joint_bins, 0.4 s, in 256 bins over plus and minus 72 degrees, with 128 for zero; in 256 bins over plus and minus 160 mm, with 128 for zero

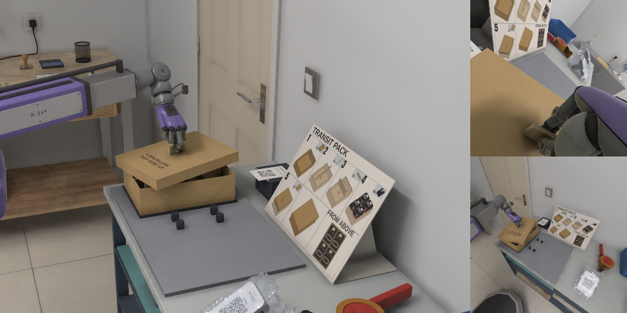R joints -24 92 137 -36 -100 99, 649 144 171, 0 0 -100, 18 -98 0, 0, tips 13 39 121, 22 53 121, 9 56 122, -7 28 65, -16 31 57. Torso joints 699. Base. Camera 219 -1667 945, 30 87 -40, 95 -31 2

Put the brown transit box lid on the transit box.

129 127 144 130 118 140 0 129 128 128 129 129 128 128 130 129 128 128 128 128 128 128 128 128 128 128
